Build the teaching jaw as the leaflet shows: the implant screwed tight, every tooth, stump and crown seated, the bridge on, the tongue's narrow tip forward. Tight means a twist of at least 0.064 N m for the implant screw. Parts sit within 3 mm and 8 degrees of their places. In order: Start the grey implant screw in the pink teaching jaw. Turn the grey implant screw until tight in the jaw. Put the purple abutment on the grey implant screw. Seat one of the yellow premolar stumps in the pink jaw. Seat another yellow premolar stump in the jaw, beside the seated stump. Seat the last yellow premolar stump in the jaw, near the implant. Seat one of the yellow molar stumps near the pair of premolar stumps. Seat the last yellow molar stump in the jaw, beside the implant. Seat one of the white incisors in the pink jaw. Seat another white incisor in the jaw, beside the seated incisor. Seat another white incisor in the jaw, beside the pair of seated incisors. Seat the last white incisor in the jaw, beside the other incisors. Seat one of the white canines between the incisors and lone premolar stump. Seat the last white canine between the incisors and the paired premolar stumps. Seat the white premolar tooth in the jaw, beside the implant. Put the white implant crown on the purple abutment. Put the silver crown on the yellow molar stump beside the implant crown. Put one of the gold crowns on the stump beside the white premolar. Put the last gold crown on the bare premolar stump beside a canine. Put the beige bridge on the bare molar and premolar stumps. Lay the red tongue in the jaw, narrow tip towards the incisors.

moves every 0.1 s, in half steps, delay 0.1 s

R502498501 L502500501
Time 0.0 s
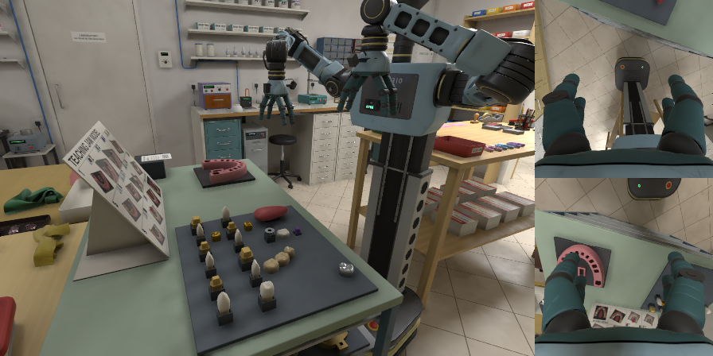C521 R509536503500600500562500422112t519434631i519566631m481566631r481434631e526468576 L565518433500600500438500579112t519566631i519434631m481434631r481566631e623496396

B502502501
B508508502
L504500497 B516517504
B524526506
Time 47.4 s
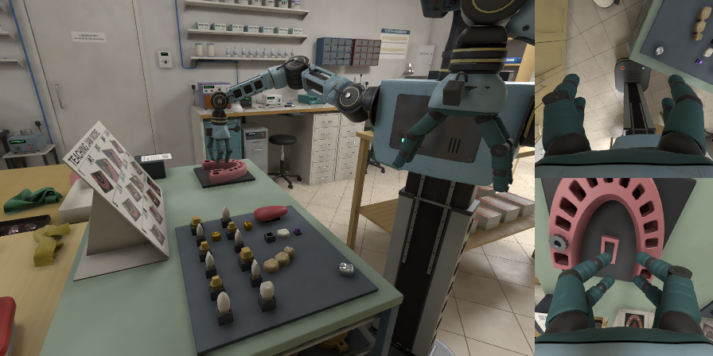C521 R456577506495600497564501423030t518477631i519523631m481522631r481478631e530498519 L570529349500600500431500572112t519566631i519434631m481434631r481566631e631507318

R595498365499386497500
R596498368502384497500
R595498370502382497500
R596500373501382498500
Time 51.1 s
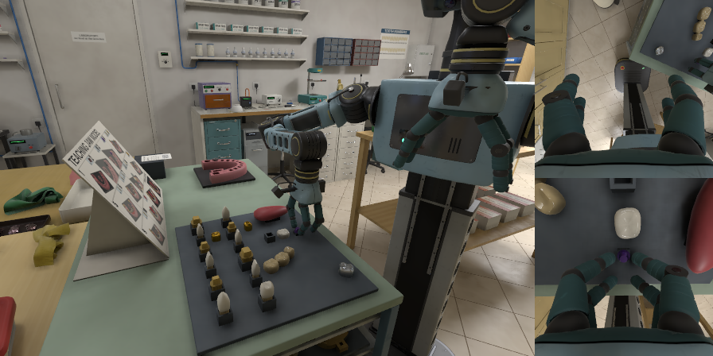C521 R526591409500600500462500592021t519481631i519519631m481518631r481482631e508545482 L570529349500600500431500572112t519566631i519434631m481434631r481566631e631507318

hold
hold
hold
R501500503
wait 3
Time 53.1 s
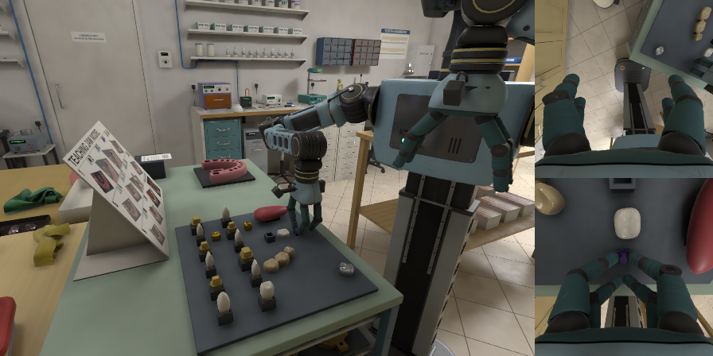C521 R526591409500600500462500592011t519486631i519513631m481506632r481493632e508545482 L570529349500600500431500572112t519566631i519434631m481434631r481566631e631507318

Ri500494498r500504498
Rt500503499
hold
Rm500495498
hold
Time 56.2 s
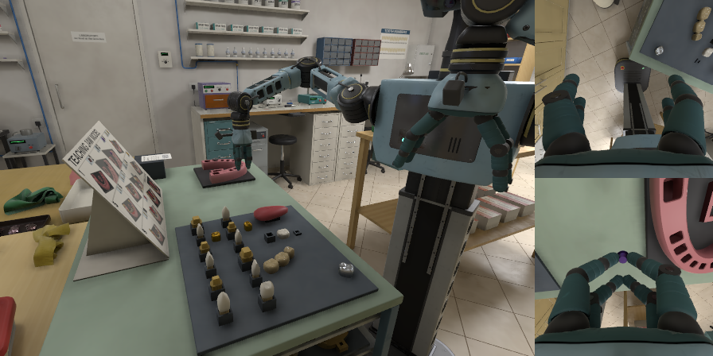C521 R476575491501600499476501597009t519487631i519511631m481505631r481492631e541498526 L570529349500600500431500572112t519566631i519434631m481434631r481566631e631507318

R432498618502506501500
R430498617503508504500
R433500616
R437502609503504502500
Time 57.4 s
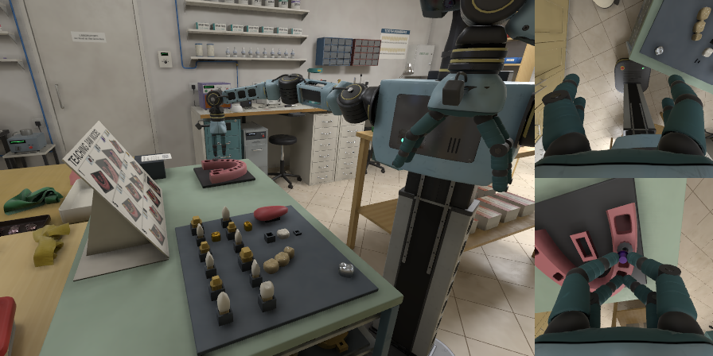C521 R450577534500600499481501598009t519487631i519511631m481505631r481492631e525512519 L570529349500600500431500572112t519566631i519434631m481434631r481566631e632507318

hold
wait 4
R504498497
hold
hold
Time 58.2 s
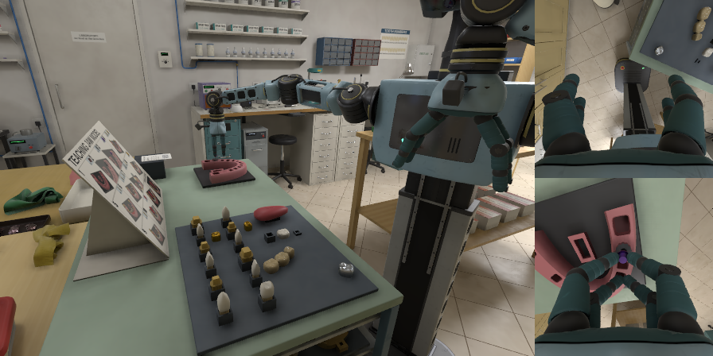C521 R450578534500600500481500598009t519487631i519511631m481505631r481492631e525512519 L570529349500600500431500572112t519566631i519434631m481434631r481566631e631507318

hold
R503506502
R503512504
R501520503
R502520501
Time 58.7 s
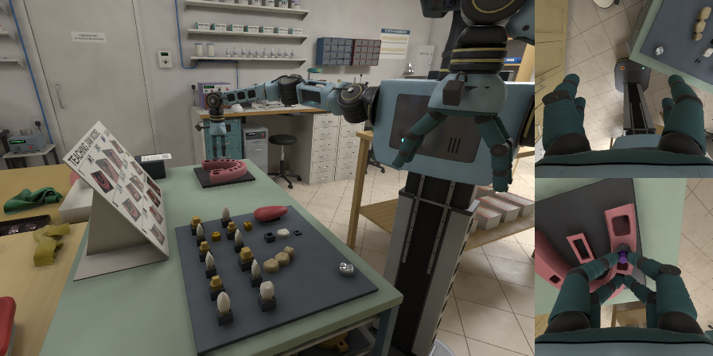C521 R450579535500600500481500598009t519487631i519511631m481505631r481492631e525512519 L570529349500600500431500572112t519566631i519434631m481434631r481566631e631507318

hold
hold
hold
hold
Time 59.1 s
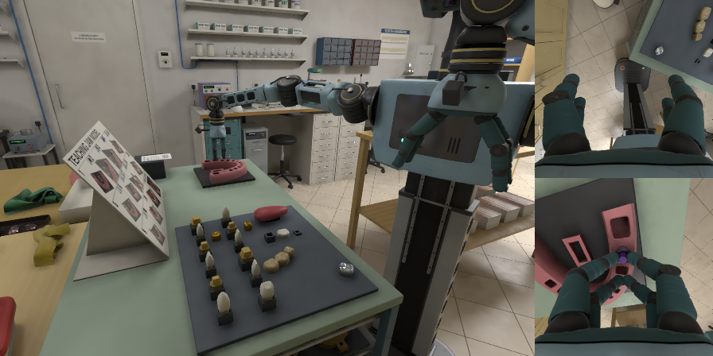C521 R450581535500600500481500598009t519487631i519511631m481505631r481492631e524513518 L570529349500600500431500572112t519566631i519434631m481434631r481566631e631507318

Rt500502499i500498499m500498499r500502499
Rt499500500i500499500m500501500r500500501
Rt500498500i500502500m500502500r500498500
Rt500495500i500504500m500504500r500496500
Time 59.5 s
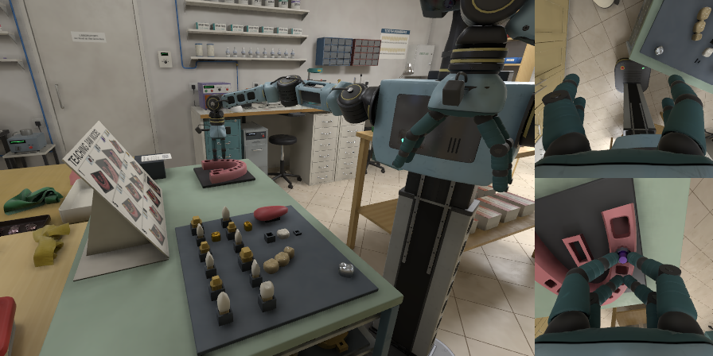C521 R450581535500600500481500598010t518486631i519512631m481507632r481491632e524513518 L570529349500600500431500572112t519566631i519434631m481434631r481566631e631507318

Rt500492500i500508500m500512500r500489499
Rt500495501i500506500m500512500
Rt500500501r500493500
Rt500502500
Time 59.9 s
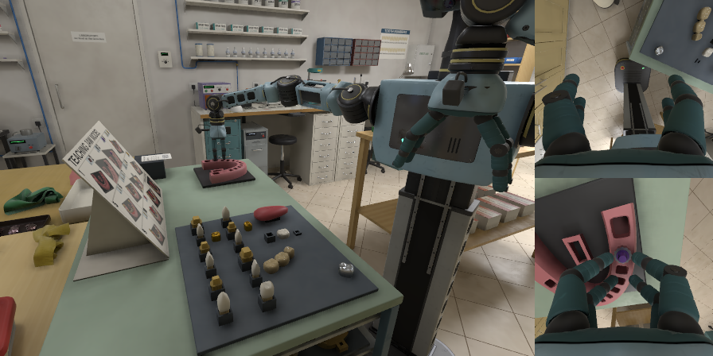C521 R450581535500600500481500598023t518479631i519519631m481517632r481482631e524513518 L570529349500600500431500572112t519566631i519434631m481434631r481566631e631507318

R503490499
R503474499
R507462483
R516460454
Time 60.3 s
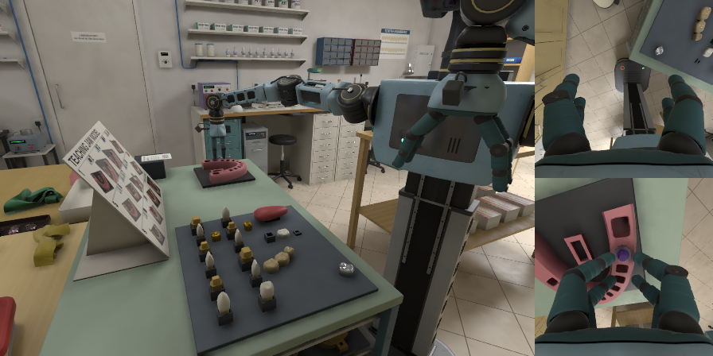C521 R450578534500600500481500598022t518481631i519519631m481519631r481481631e525512519 L570529349500600500431500572112t519566631i519434631m481434631r481566631e631507318

R525468418500506500500
R533478383500514500500e532472520
R539488359498528499500
R541494344498540499500
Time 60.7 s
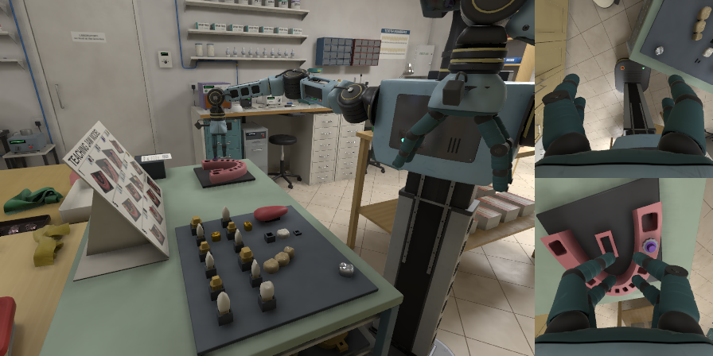C521 R454574518499600501488499599022t518481631i519519631m481519631r481481631e530507522 L570529349500600500431500572112t519566631i519434631m481434631r481566631e631507318

R542498338498550499500
R543498336498556499500
R541498335498560499500
R542498334498560499500
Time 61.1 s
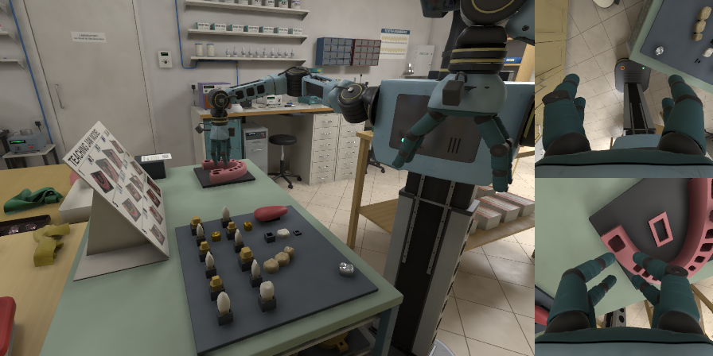C521 R461574490500600501518499598022t518481631i519519631m481519631r481481631e530506522 L570529349500600500431500572112t519566631i519434631m481434631r481566631e631507318

R540500333498560499500
R540500334497560501500
R539500336497560501500
R537500335497560501500
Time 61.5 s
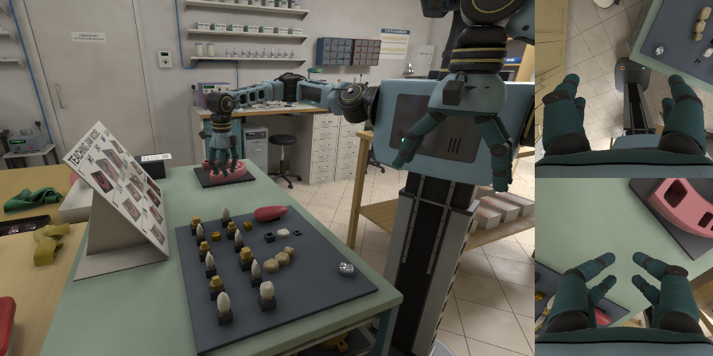C521 R467574462500600501551499586022t518481631i519519631m481519631r481481631e521514516 L570529349500600500431500572112t519566631i519434631m481434631r481566631e631507318

R537498335498562499500
R537498335498562499500e434590397
R537498335500560500500e440578382
R536500337499558502500e448566371
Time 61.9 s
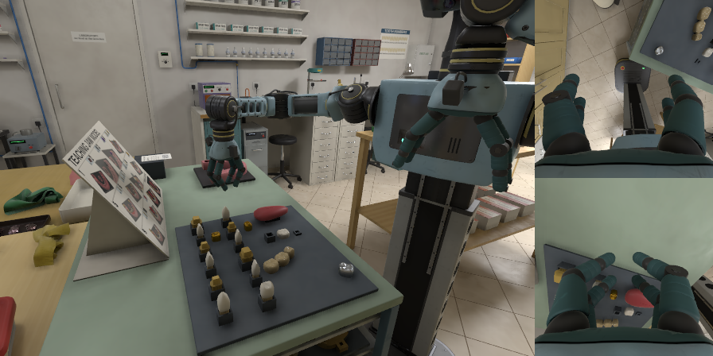C521 R472574435501600500578499562022t518481631i519519631m481519631r481481631e510529500 L570529349500600500431500572112t519566631i519434631m481434631r481566631e631507318

R536500344499550502500
R533502358499540502500
R530504380499526502500
R528508401499514502500
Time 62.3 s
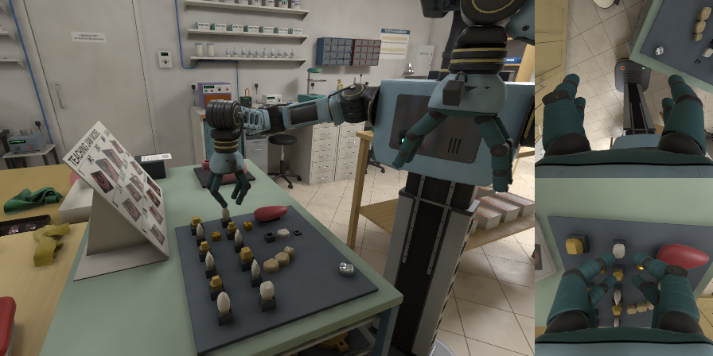C521 R477574412500600501591499542022t518481631i519519631m481519631r481481631e505535484 L570529349500600500431500572112t519566631i519434631m481434631r481566631e631507318

R522512423
R516516447
R510514469
hold
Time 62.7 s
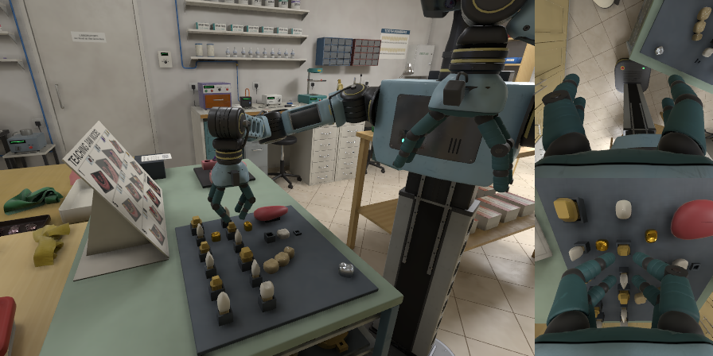C521 R480577399500600501592500538022t518481631i519519631m481519631r481481631e504539470 L570529349500600500431500572112t519566631i519434631m481434631r481566631e631507318

hold
R502500501500502500500
hold
hold
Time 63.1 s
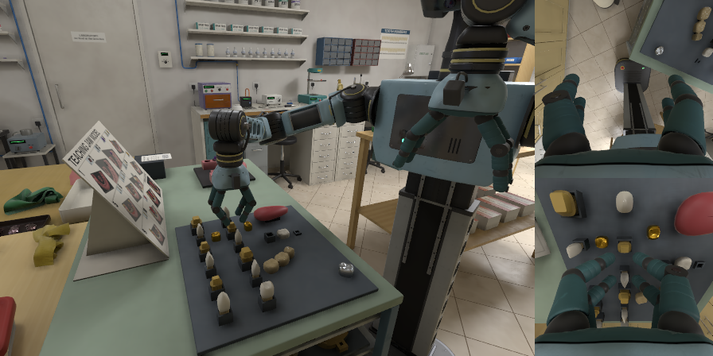C521 R480578398500600500592500538022t518481631i519519631m481519631r481481631e504539469 L570529349500600500431500572112t519566631i519434631m481434631r481566631e631507318

R503510502t500497500i500502500m500502500r500498500
R505522503
R504532505r500498500
R503534504
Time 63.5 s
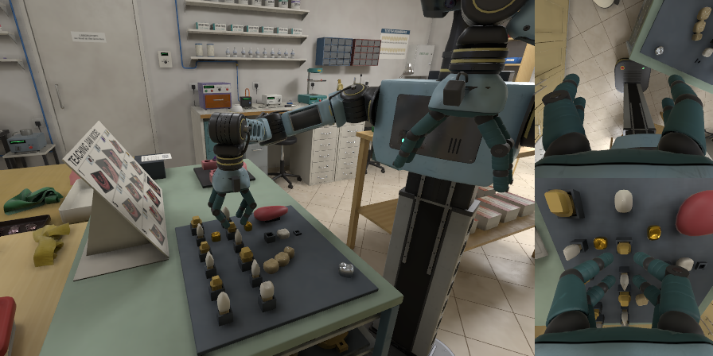C521 R481581399500600501593500538026t518479631i519521631m481521632r481479631e505540470 L570529349500600500431500572112t519566631i519434631m481434631r481566631e631507318

R501530503
R502524501
R503514502
hold
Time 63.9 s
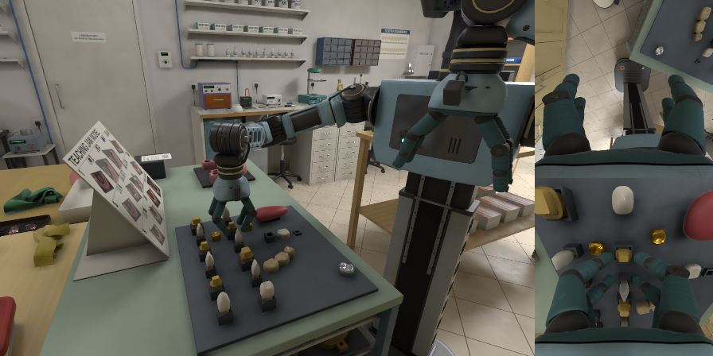C521 R480585399500600501593500538026t518478631i519521631m481521632r481479631e505541470 L570529349500600500431500572112t519566631i519434631m481434631r481566631e631507318

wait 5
R502498501
hold
hold
Rt500505500i500494500m500494500r500506500
hold
Rt500505500i500494500m500494500r500506500
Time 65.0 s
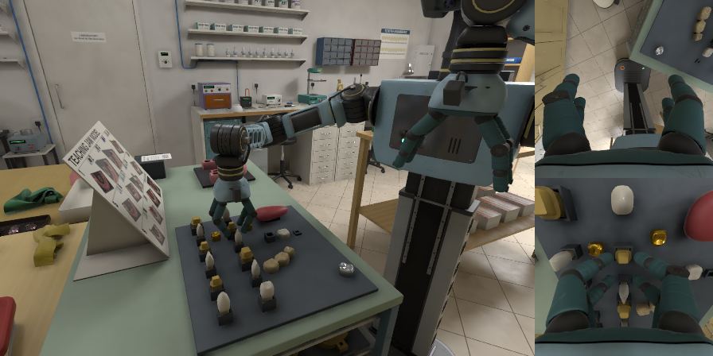C521 R480586399500600500593500538021t518481631i519519631m481519632r481481631e505542470 L570529349500600500431500572112t519566631i519434631m481434631r481566631e631507318

Rt500505500i500494500m500494500r500506500
Rt500505500i500494500m500494500r500506500
Rt500505500
Rt500502499i500496498m500496498r500503498
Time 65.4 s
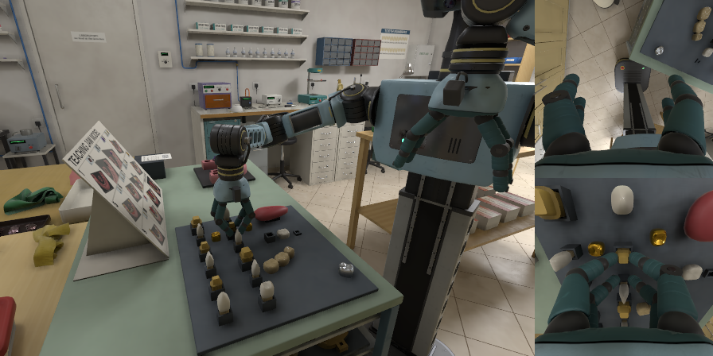C521 R480585399500600500593500538012t518486631i519514632m481513632r481487631e505542470 L570529349500600500431500572112t519566631i519434631m481434631r481566631e631507318

Rt500505497i500490495m500493496r500507496
Rt500507497i500487494m500490495r500509495
Rt500507497
R502498501
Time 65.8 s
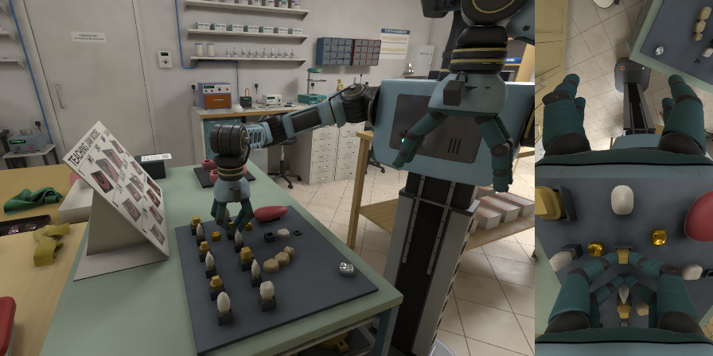C521 R480586399500600501593500538010t518486631i519512631m481506629r481493629e505542470 L570529349500600500431500572112t519566631i519434631m481434631r481566631e631507318

Rr500506498
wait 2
R502494501
R502486501
R502472501
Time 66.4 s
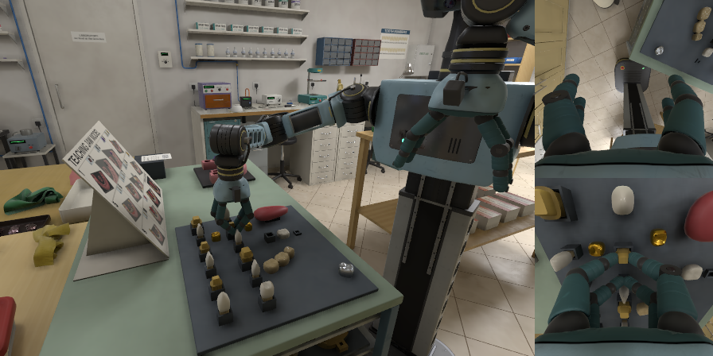C521 R480585399500600501593500538010t518487631i519512631m481506629r481494629e505541470 L570529349500600500431500572112t519566631i519434631m481434631r481566631e631507318

R503460499
R502448501
R502438505
R501430519500502500500e490462513
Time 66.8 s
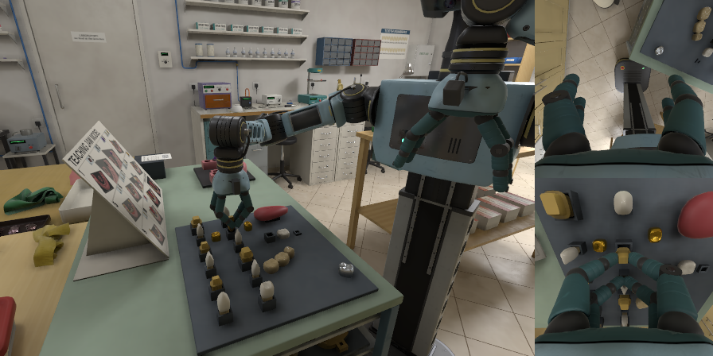C521 R480579399500600500593500538010t518487631i519512631m481506629r481494629e504539470 L570529349500600500431500572112t519566631i519434631m481434631r481566631e631507318

R498428540500504500500e489446533
R495436566500512500500e493444558
R492448592500520500500e503460577
R488462612501532498500e514470595
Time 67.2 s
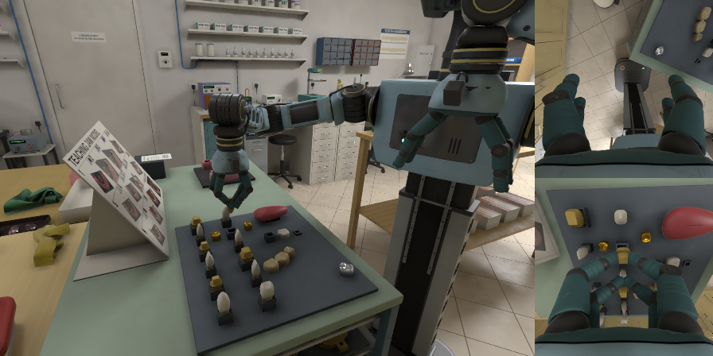C521 R480567406499600500594501534009t518487631i519512631m481506629r481494629e503531479 L570529349500600500431500572112t519566631i519434631m481434631r481566631e631507318

R486476625499540497500
R483486633501544498500
R484494635501546498500
R484498635501546498500
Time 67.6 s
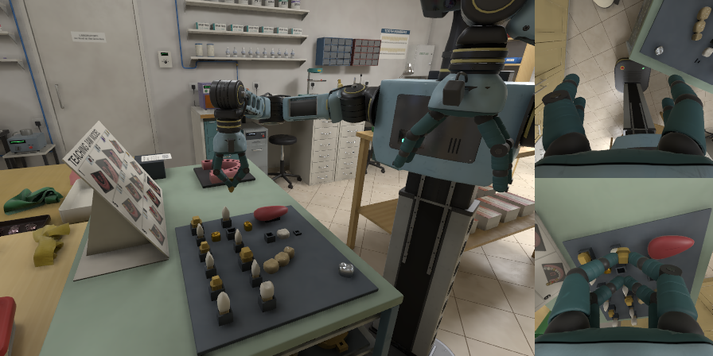C521 R477563426500600499599501512009t518487630i519512631m481506629r481494629e508525497 L570529349500600500431500572112t519566631i519434631m481434631r481566631e631507318

R484498635501548498500
R484498635501546498500
R484496635502546501500
R484498635502546501500
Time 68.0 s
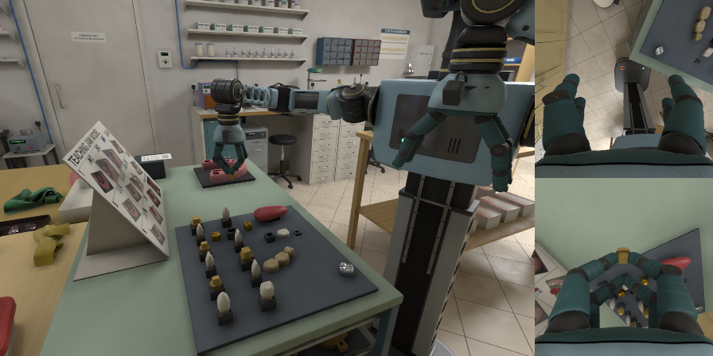C521 R474563446500600499599500488009t518487630i519512631m481506629r481494629e516519510 L570529349500600500431500572112t519566631i519434631m481434631r481566631e631507318

R484498635502546501500
R484496635502546501500
R484498635503546499500
R486498636500544500500
